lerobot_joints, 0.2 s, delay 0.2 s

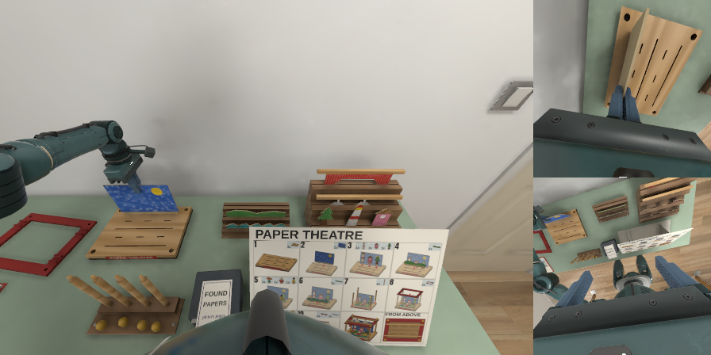R joints 149 -6 -123 40 -25 115 -137, 416 -5 662, 0 0 -100, 0 -100 0, 110. L joints 85 36 -110 34 107 -74 -92, 598 430 154, -1 0 -100, -100 -1 1, 2. Torso joints 474. Base. Head 0 41. Camera 113 0 630, 75 0 -66, 0 -100 0
{"right_j1.pos": 148.9, "right_j2.pos": -6.3, "right_j3.pos": -123.1, "right_j4.pos": 39.7, "right_j5.pos": -24.9, "right_j6.pos": 115.1, "right_j7.pos": -137.0, "right_grip.pos": 100, "left_j1.pos": 85.0, "left_j2.pos": 35.8, "left_j3.pos": -110.1, "left_j4.pos": 34.3, "left_j5.pos": 107.1, "left_j6.pos": -74.3, "left_j7.pos": -92.5, "left_grip.pos": 2, "t1.pos": 474.3, "forward.pos": 0.0, "left.pos": 0.0, "turn_left.pos": 0.0, "pan.pos": 0.1, "tilt.pos": 41.3}

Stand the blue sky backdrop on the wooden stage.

{"right_j1.pos": 148.9, "right_j2.pos": -6.3, "right_j3.pos": -123.1, "right_j4.pos": 39.7, "right_j5.pos": -24.9, "right_j6.pos": 115.1, "right_j7.pos": -137.0, "right_grip.pos": 100, "left_j1.pos": 85.3, "left_j2.pos": 37.6, "left_j3.pos": -110.1, "left_j4.pos": 37.8, "left_j5.pos": 106.4, "left_j6.pos": -73.0, "left_j7.pos": -90.9, "left_grip.pos": 0, "t1.pos": 474.3, "forward.pos": 0.2, "left.pos": 0.1, "turn_left.pos": 0.0, "pan.pos": 0.1, "tilt.pos": 41.3}
